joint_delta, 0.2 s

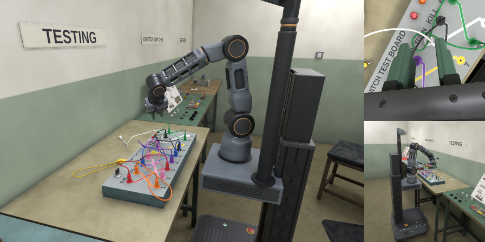R joints -22 3 119 -39 63 86, 435 38 206, 22 -51 -83, -73 -65 20, 29. Torso joints 434. Base. Camera 35 958 532, 27 -90 -34, -96 -29 2

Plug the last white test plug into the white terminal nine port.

R508512501471478425500 B500500500
